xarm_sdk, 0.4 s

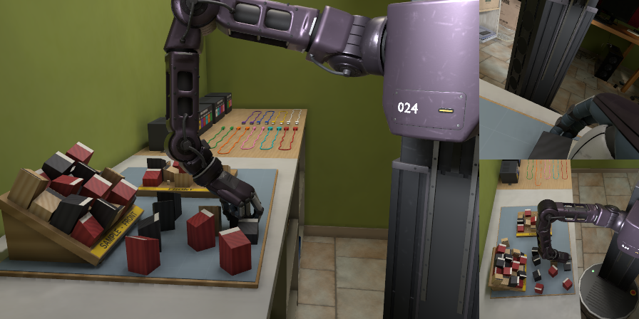R 223 -326 35, -28 -13 -95, -43 90 0, 37, tips 13 13 104, 20 62 105, 6 63 105, -9 34 56, -18 33 50. Base. Camera 877 276 393, -71 -66 -25, -67 74 -2
arm.set_servo_cartesian([223.2, -326.3, 35.2, -179.8, -17.8, -154.8])
arm.set_gripper_position(388)
arm.move_thumb(12.7, 13.1, 104.5)
arm.move_index(19.9, 62.5, 105.1)
arm.move_middle(5.5, 62.5, 104.9)
arm.move_ring(-8.6, 33.7, 55.6)
arm.move_little(-18.0, 32.6, 49.6)
base.move(0.0, 0.0, 0.0)

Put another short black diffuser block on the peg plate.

arm.set_servo_cartesian([209.5, -359.0, 75.2, -180.0, -17.9, -171.9])
arm.set_gripper_position(205)
arm.move_thumb(15.7, 46.0, 94.3)
arm.move_index(18.7, 46.1, 101.3)
arm.move_middle(5.0, 47.0, 99.8)
arm.move_ring(-8.6, 33.8, 52.3)
arm.move_little(-17.1, 32.9, 46.7)
